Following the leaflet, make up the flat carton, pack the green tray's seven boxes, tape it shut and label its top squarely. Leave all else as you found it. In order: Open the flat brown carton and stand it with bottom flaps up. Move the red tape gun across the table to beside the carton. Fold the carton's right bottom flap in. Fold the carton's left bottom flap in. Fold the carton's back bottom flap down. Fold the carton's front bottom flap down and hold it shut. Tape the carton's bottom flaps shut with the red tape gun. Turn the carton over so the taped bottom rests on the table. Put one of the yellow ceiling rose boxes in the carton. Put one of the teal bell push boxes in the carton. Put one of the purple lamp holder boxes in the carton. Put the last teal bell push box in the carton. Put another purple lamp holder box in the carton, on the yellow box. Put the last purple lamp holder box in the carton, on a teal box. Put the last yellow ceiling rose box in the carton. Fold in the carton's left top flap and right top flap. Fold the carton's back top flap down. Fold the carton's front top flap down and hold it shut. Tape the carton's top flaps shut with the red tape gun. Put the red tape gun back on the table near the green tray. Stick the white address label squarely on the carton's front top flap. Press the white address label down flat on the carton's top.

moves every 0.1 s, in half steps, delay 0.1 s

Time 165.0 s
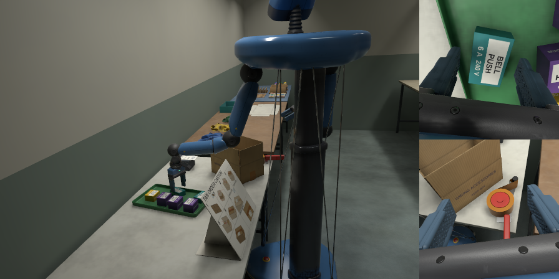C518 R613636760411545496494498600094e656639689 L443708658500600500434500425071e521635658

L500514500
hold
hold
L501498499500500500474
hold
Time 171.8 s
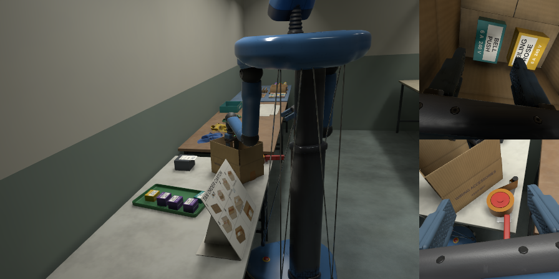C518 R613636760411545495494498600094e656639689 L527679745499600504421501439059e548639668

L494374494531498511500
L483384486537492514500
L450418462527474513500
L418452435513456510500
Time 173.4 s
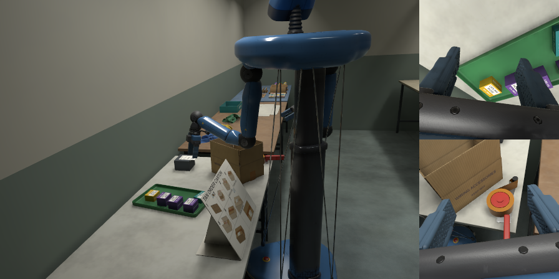C518 R613636760411545496494498600094e656639689 L460670683484598493548502412072e540639662

L417542401496444499500
L417542401497446500500
L419542403499446501500
L423540407500448503500
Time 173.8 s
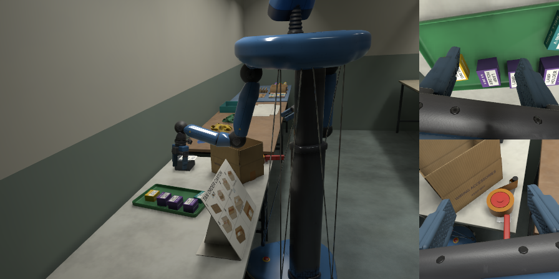C518 R613636760411545495494498600094e656639689 L442679662489598486579500439072e526636661

L430536411501452501500
L440530421500458500500
L463516452500474500500
L487504482
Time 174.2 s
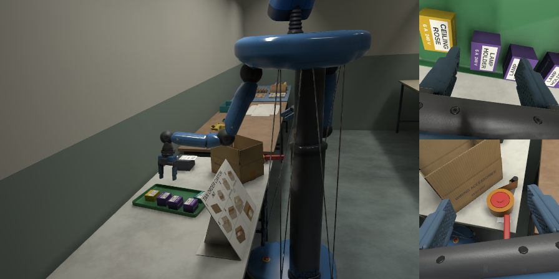C518 R613636760411545496494498600094e656639689 L430686646494599484593500464072e513631657

hold
hold
L491524477
L483548455
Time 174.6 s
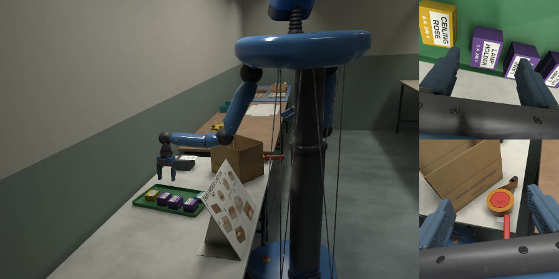C518 R614636760411545495494498600094e656639689 L429688644494599484594500465072e512631656

L481554453
L486550463
L491546480
L499544493
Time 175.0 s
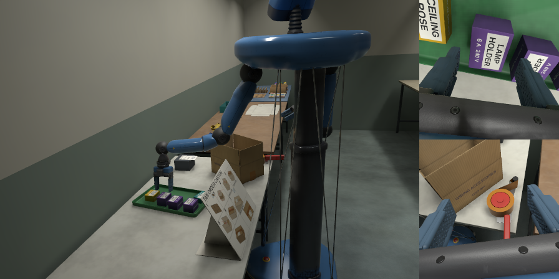C518 R613636760411545496494498600094e656639689 L426699636494599484594500465072e508629654

L501542499
L500538500
L500524500
hold
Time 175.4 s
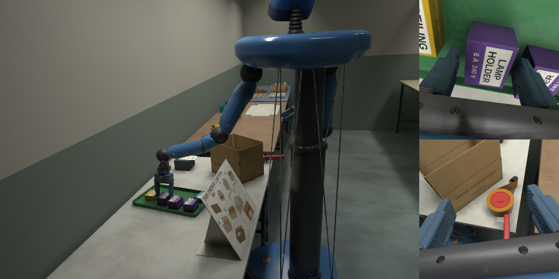C518 R613636760411545496494498600094e656639689 L426707636494599484594500465072e506627653

hold
L500498500500500500478
hold
hold
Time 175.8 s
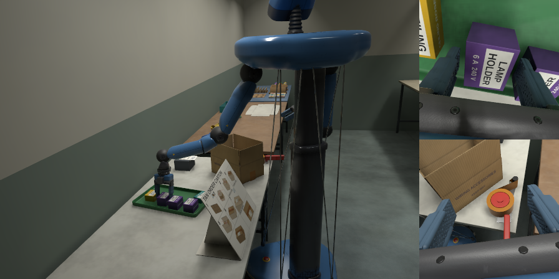C518 R613636760411545496494498600094e656639689 L426707636494599484594500465069e506627653

hold
hold
hold
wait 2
L501460501
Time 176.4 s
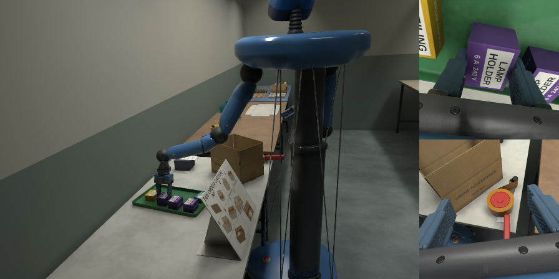C518 R613636760411545496494498600094e656639689 L426707636494599484594500465053e506627653

L504422504500502500500
L516414524499512501500
L531422545499524501500
L548432570497536503500
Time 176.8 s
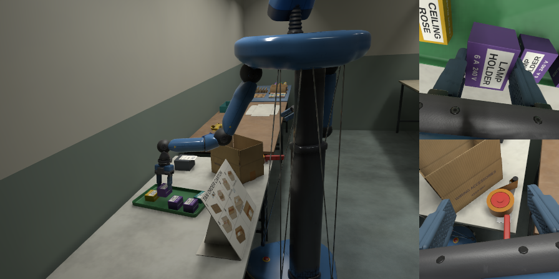C518 R613636760411545496494498600094e656639689 L429690641491598484590501456053e514632656

L560440590499544504500
L567446597499548504500
L568444596499550504500
L567442594500552506500
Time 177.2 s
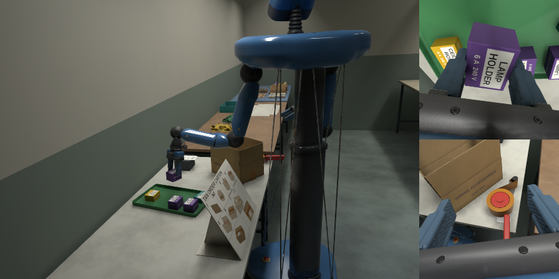C518 R613636760411545496494498600094e656639689 L443678661482598487569503428053e531637660

L567442594499552507500
L570440594500552508500
L571438593501552510500
L571438593501552510500
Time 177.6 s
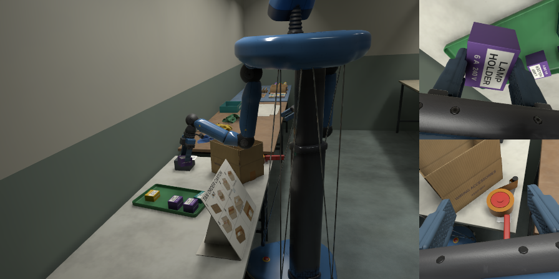C518 R613636760411545496494498600094e656639689 L458664681472596495536506407053e544639660

L573438592501554510500
L575442592501554510500
L580446590503556508500
L584450591504558510500
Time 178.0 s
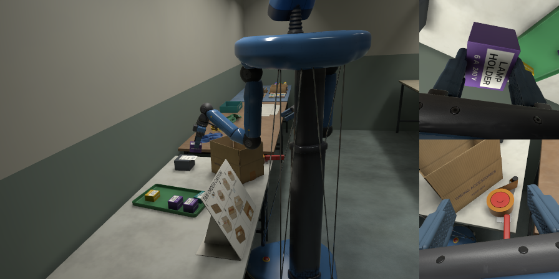C518 R613636760411545496494498600094e656639689 L474652701465593509496508400053e551640658

L590456591504560510500
L594466590503560508500
L598478589501560507500
L599488584503560506500
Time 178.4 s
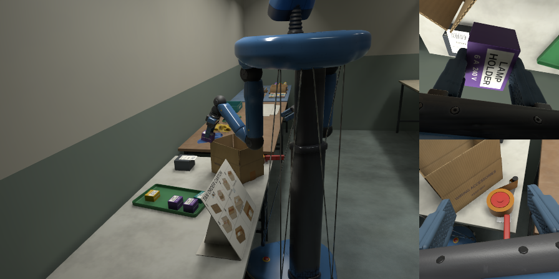C518 R613636760411545496494498600094e656639689 L495645720467591526453507412053e553639655

L598498577504558504500
L598506563506554506500
L594510548506548506500
L558504527504530501500
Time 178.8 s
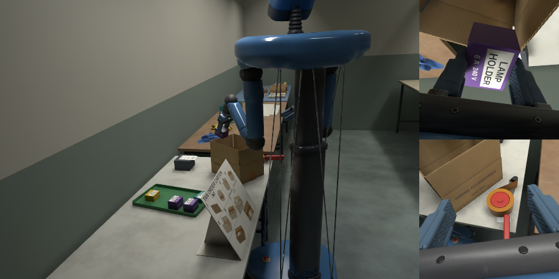C518 R613636760411545495494498600094e656639689 L515645734475589540422506437053e554639650

L520500508
hold
hold
L510508479487500496500
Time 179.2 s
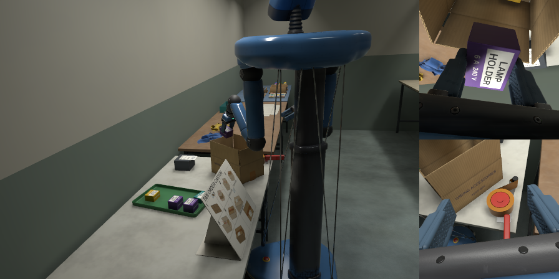C518 R613636760411545496494498600094e656639689 L518646735478588541420508441053e554639649

L518516459476498490500
L514516466483498492500
L510520476493500496500
L518540450487500493500
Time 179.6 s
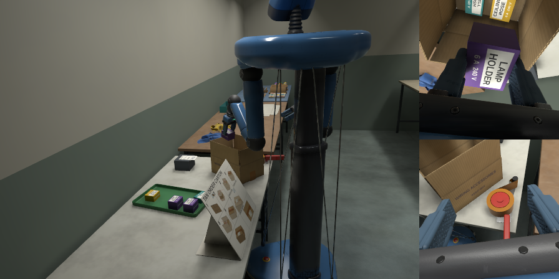C518 R613636760411545495494498600094e656639689 L521650728482594531420505440053e555639648

L528562423477498489500
L522584440476498490500
L510602473482500493500
L500610494490500496500
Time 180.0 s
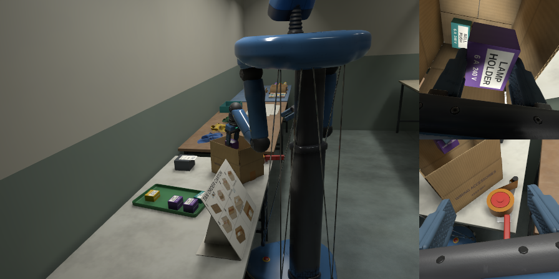C518 R613636759411545496494498600094e656639689 L525668717489598515421500439053e559637638

L497612503
L497612506500500500500
L499606504
L497592503
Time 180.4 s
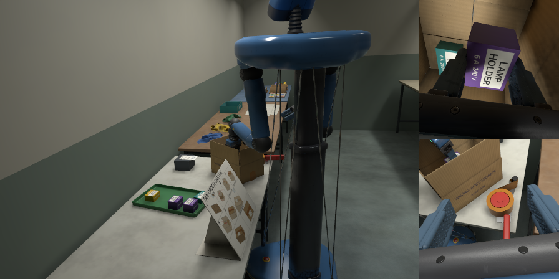C518 R613636760411545496494498600094e656639689 L524692717490599513421500439053e560636635

L497578503
L497558503
L499540501500500500511
L499520501
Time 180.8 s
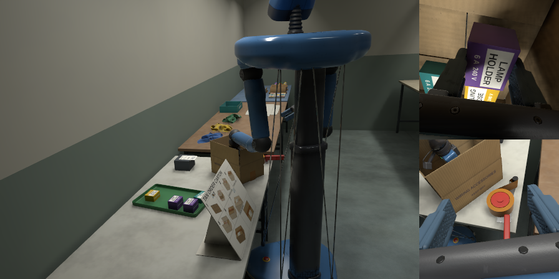C518 R613636760411545496494498600094e656639689 L524706718490599513421500439053e559637636

hold
hold
hold
hold
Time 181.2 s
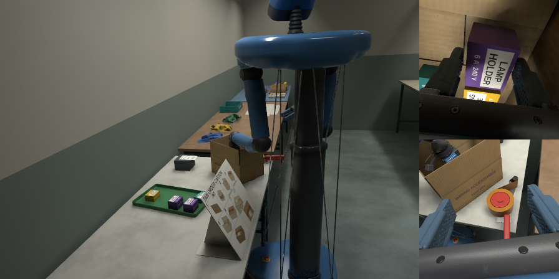C518 R613636760411545496494498600094e656639689 L524707718490599513421500439064e559637637

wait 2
L501460499
L503416497
L504388496
L506374494
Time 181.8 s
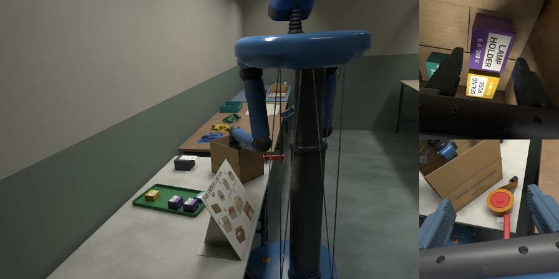C518 R613636760411545495494498600094e656639689 L524692717490598514421500439064e560636635

L504366493
L501366496501498501500
L486376509510494504500
L466390520518488507500
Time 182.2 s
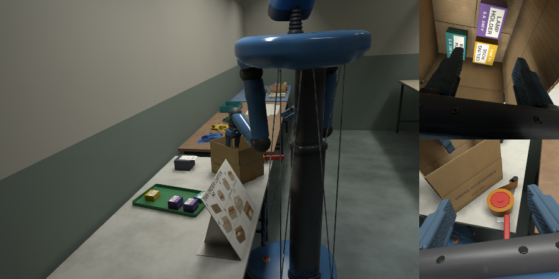C518 R613636760411545496494498600094e656639689 L524663717488598517422501437064e558637639

L431426513518468507500
L400464496516448504500
L388492474510440499500
L391510454506438491500
